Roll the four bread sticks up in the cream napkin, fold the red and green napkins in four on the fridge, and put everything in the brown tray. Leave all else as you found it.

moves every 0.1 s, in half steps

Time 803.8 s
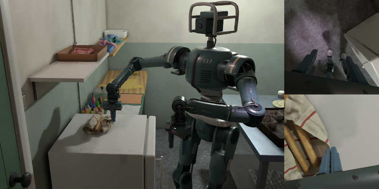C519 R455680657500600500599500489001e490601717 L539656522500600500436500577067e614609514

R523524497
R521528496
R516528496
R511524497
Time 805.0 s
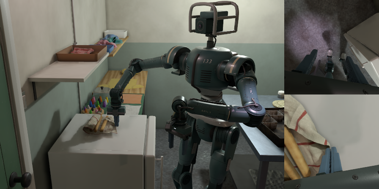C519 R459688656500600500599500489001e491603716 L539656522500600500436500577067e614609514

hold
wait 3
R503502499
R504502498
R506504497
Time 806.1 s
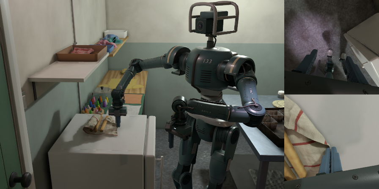C519 R462689655500600500599500489001e491603716 L539656522500600500436500577067e614609514

R512500495
R512500495
R512500495
R512500495
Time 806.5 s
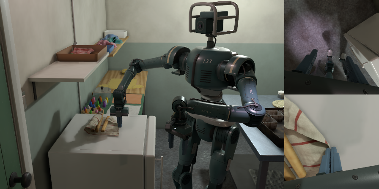C519 R464689654500600500599500489001e491604717 L539656522500600500436500577067e614609514

R512500495
R512500495
R515500495
R515500495
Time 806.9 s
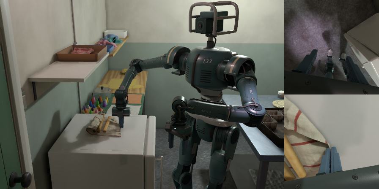C519 R467689653500600500599500489001e491604717 L539656522500600500436500577067e614609514

R515500495
R515500495498500499500
R516500493
R516500493
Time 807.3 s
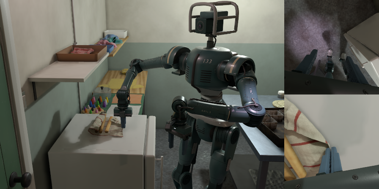C519 R470689652500600500599500489001e491604717 L539656522500600500436500577067e614609514

R516500493
R512500495
R509500496
hold
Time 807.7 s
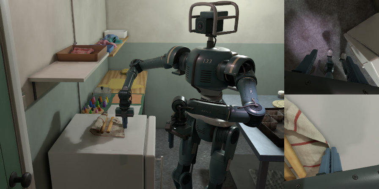C519 R473689651500600500599500489001e491604717 L539656522500600500436500577067e614609514

hold
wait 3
R503500499
R506500497
R512500495
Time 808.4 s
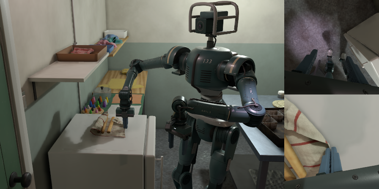C519 R474689650500600500599500489001e491604717 L539656522500600500436500577067e614609514

R515500495
R513500494
R513500494
R514500492
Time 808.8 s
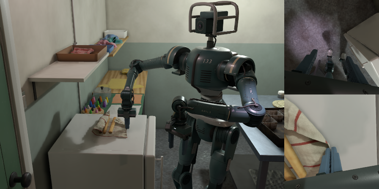C519 R477689649500600500599500489001e491605716 L539656522500600500436500577067e614609514

R514500492
R513500494
R515502495
R515502495
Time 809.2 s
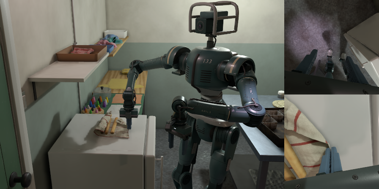C519 R480689648500600500599500489001e491606716 L539656522500600500436500577067e614609514

R513500494
R513498494
R513500494
R514500492
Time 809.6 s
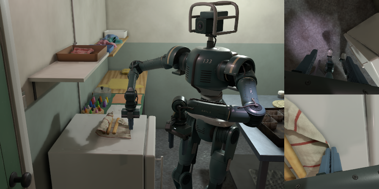C519 R482689646500600500599500489001e491606715 L539656522500600500436500577067e614609514

R513500494
R512500495
R508500498
R504500498
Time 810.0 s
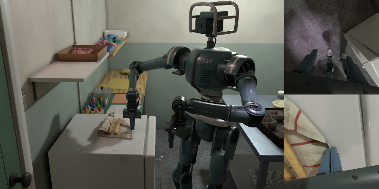C519 R485689645500600500599500489001e491607715 L539656522500600500436500577067e614609514

Re495492497
hold
hold
hold
R502500501500500500510
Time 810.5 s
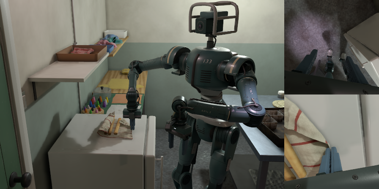C519 R485689645500600500599500489001e490606714 L539656522500600500436500577067e614609514

R504500500
R505500499
R505500499500500500507
R505500499
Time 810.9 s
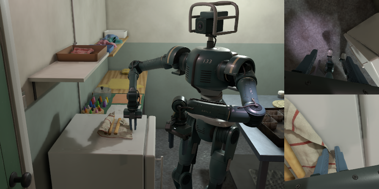C519 R486689645500600500599500489018e490606714 L539656522500600500436500577067e614609514

R505500499500500500506
R504500500
R504500500
hold
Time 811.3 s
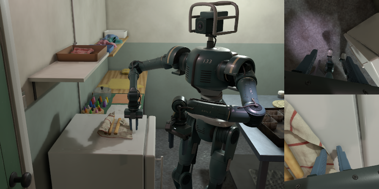C519 R487689645500600500599500489024e490606714 L539656522500600500436500577067e614609514

hold
hold
R500486500500500500503
R499472502500500500509
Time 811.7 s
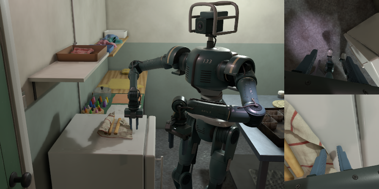C519 R487687645500600500599500489030e490606714 L539656522500600500436500577067e614609514

R495460504
R493456505
R489462510
R485470514
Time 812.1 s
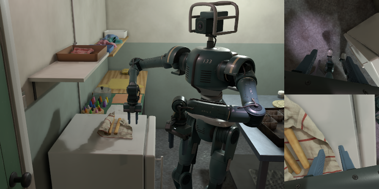C519 R485679647500600500599500489033e491602717 L539656522500600500436500577067e614609514

R480474523
R474476529502500501503
R470480536
R464482542500500500503
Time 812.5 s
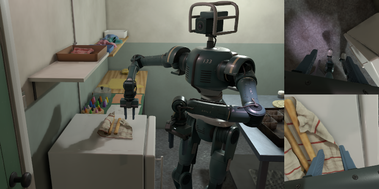C519 R479674653500600500599500489038e493597722 L539656522500600500436500577067e614609514

R460486548
R457490554
R465496544
R472498532
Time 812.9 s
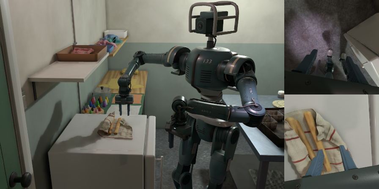C519 R471672663500600500599500489038e497592728 L539656522500600500436500577067e614609514

R486500515
hold
R500500500
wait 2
B500499494
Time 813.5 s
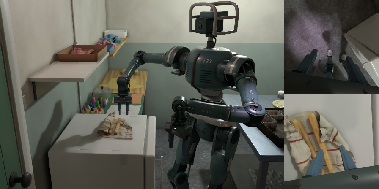C519 R470672665500600500599500489038e498592729 L539656522500600500436500577067e614609514

B499497484
B498496472
B497494462
B496492452
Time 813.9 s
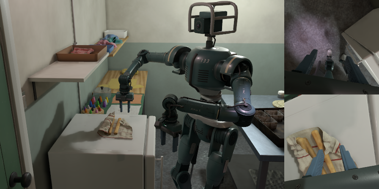C519 R472672678500600500598500480038e504592738 L528656530500600500443500582067e604609515

B496491442
B495490434
B495489430
B495488425
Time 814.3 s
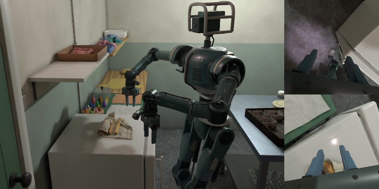C519 R482672708500600500592500461038e524592759 L507656552500600500461500592067e579609521

B494488422
B494488421
B494488421
B494488425
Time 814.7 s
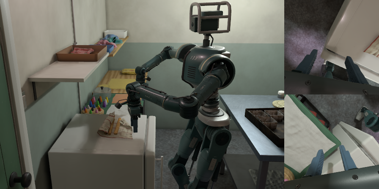C519 R500672739500600500580500440038e553592779 L488656582500600500483500599067e551609535

B495488428
B495490434
B496491440
B496492450
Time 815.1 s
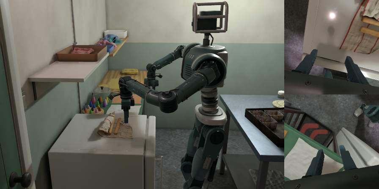C519 R520672761500600500567500426038e581592790 L478655609500600500502500600067e530609552

B497493459
B498495470
B499497481
hold
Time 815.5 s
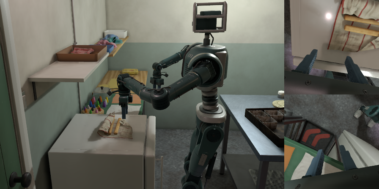C519 R530672769500600500561500421038e595592794 L475655621500600500510500599067e522609561

hold
hold
hold
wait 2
R500498500
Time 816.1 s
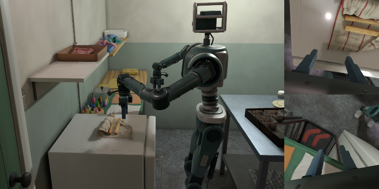C519 R530672769500600500561500421038e595592794 L476656620500600500510500599067e522609561

Re503506499 L500498500e498506499
Re504514500 Le497512501
Re507520500 Le496516500
Re509522501 Le495518501
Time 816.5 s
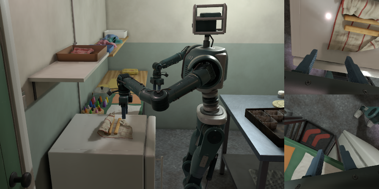C519 R530672769500600500561500421038e596594794 L476655621500600500510500599067e521611561

Re509526501 Le495522501
Re509528501 Le495522501
Re507528500 Le495522501
Re506528501 Le494520503
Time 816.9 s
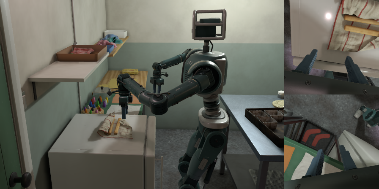C519 R530671769500600500561500421038e598600794 L476655620500600500510500599067e520616561

Re506528501 Le494522503
R501500503e506530501 Le494522503
Re504532500 Le494522503
Re503532499 L500500500e494522503
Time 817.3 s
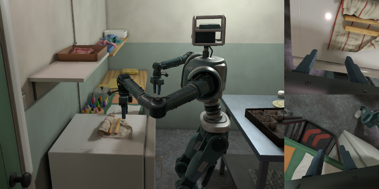C519 R530672769500600500561500421038e599606794 L476655620500600500510500599067e519621562

Re502526501 Le495518504
L500502500
R500502500e500508500 Le499506502
hold
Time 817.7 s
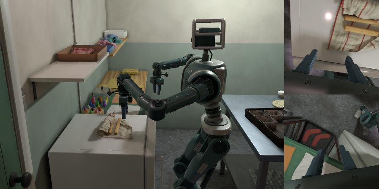C519 R530671769500600500561500421038e600610794 L476655620500600500510500599067e518624562

hold
hold
L500500500
hold
R498500496500504500500 L499502502500502500497
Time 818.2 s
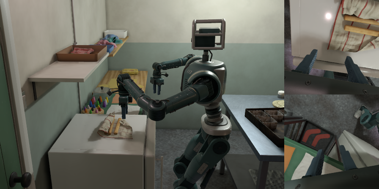C519 R530671769500600500561500421038e600610794 L476655620500600500510500599067e518624562

R490496489497510498500 L497502505500506500500e497492501
R480494479493518496497 L497504510500512500500e494482503
R472492472491524495500e462514498 L495504513500518500500e494480503
R468492467491530495500 L494504515500522500497e493486508
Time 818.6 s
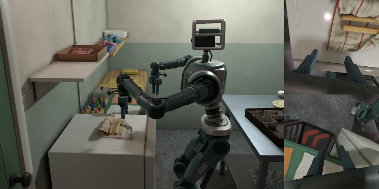C519 R526670765502600495551495414035e594613794 L475656622500600500518500598064e517621563

R466492466490532494500 L494506515500522500500e492490509
R466494466490530494497 L494508515500522500500
R466492466489530496500 L493506517500522500500
R465494465489532496500 L493504517500522500497
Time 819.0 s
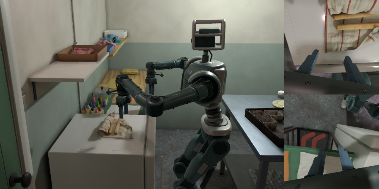C519 R518669758504599487529486405032e585617793 L473657626500600500535500594061e515620565

R466496466490532494500 L494506515500522500500
R465496465490530494496 L492508514500522500500
R464496467490530494500 L493508517500522500500
R464498467489532496500 L493508517500522500496
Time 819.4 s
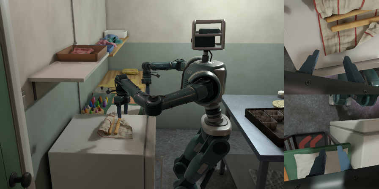C519 R511668751505597478506478403028e577620791 L472659629500600500550500587058e514620569

R464498467489532496500 L494508515502522501500
R464498470490530494497 L495508516502522501500
R463498469490530494500e471500490 L494508515500522500500
R463498469489532496500e474502489 L493508517500522500496
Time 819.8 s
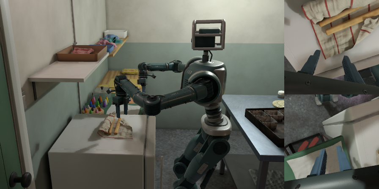C519 R503667744503595469482470406025e570622789 L470661632500600500563500577054e512621571

R463498469489532496500 L493508517500522500500
R464500470490530494496 L494508515500520500500
R463500469492528490500 L494508515500520500500
R463500469491528488500 L493508517500522500496
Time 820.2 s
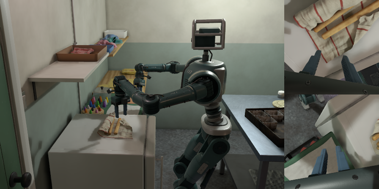C519 R495667737499593462460465415021e564624785 L469662636500600500575500566050e511621575

R464502470490528485500 L493510517500520500500
R464504470490528482496 L494510515500520500500
R464506470490526482500 L494510515500520500500
R464506470490526482500 L494510515500520500497
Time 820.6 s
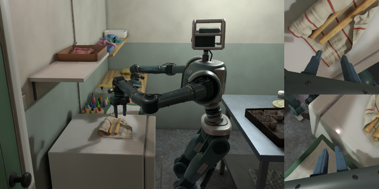C519 R487668731503589455439466428017e555626780 L467664639500600500584500554046e510621578

R464508470491528483500 L493510517500520500500
R463508472491528483497 L493510517500520500500
R462510471490526482500 L493512517500522500500
R462512471490526482500 L493512517500522500496
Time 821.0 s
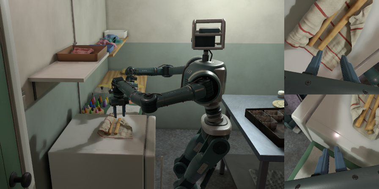C519 R479670724504585448422470445014e548628774 L466666643500600500592500540043e509622582

R462514471491526483500 L494512515502520501500
R463514472490528485496 L494510515502520501500
R463514472490528485500 L494512515500520500500
R461516472490526482500 L493512517500520500496
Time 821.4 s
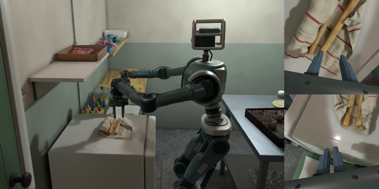C519 R471673718503581441409477464009e542630767 L464669646500600500597500526039e508622585

R459518471490526482500 L493512517500520500500
R461518472491526483500 L493512517500520500500
R461518472491528483500 L494514515500520500500
R460520474491528483503 L493514517500520500497
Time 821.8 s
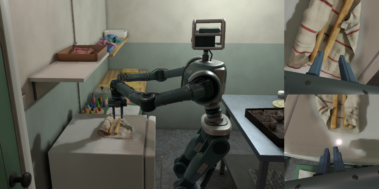C519 R462677712501576435402488485009e535632758 L463672650501600500599499511035e507623589

R460520474490528482503 L493514517500520500500
R463518476490524485494 L494512515500518500500
R472514481494518490500 L497508510500514500500
R481510489497512494500 L497506505500510500500
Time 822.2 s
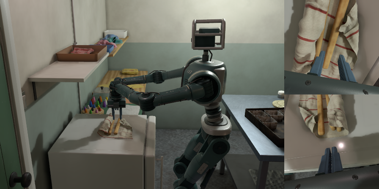C519 R455681707498571430400499502003e530633749 L462674652501600500600499497032e507624593

hold
R498500499
hold
hold
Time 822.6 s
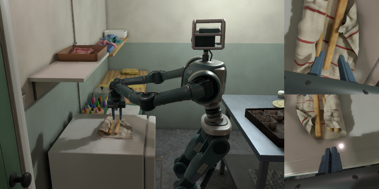C519 R454681707497571429400500505003e530633748 L461675653501600500600499495032e507624593

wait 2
R500500500500500500540
R500500500500500500540
R500500500500500500540
R500500500500500500540
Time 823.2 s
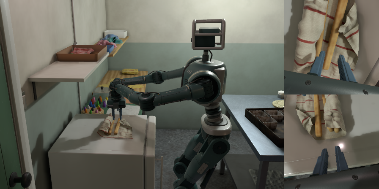C519 R454681707497571430400500505022e530633748 L461675653501600500600499495032e507624593

R500500500500500500540
R500500500500500500537
hold
hold
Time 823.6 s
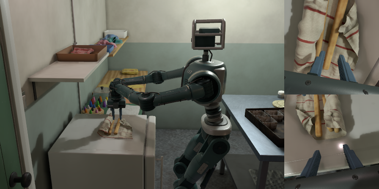C519 R454681707497571430400500505058e530633748 L461675653501600500600499495032e507624593

hold
hold
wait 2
L508508507500500500493
L516518512500500500482
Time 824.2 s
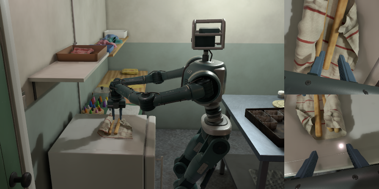C519 R454681707497571430400500505068e530633748 L462675653501600500600499495032e507624593

L523526516500498500500
L526530515500498500484
L522532513e504512498
L516532509500498500500
